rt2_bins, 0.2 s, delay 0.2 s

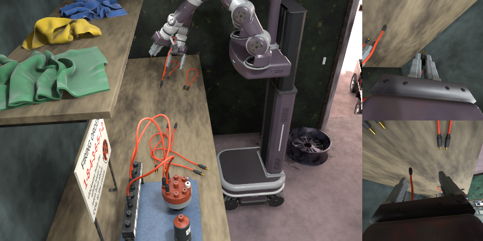R 470 -178 967, 29 48 -83, -91 41 -8, 80. L 580 -8 1142, 59 -17 -79, 72 54 43, 14. Base. Camera 462 1599 1831, 0 -81 -58, -100 5 -6

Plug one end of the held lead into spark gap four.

0 128 128 128 128 128 128 38 128 128 128 128 128 128 255 128 128 128
